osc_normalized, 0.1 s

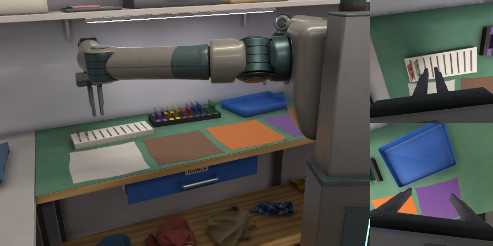R 668 29 160, 0 0 -100, 0 -100 0, 128. L 433 802 112, 0 -1 -100, 44 -90 1, 20. Base. Camera -877 389 534, 94 5 -34, 4 -100 -4

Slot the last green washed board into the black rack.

[0.000, 0.000, 0.000, 0.000, 0.000, 0.000, -1.00, -0.046, 0.056, -0.020, 0.006, -0.001, 0.003, 0.70, 0.000, 0.000, 0.000]
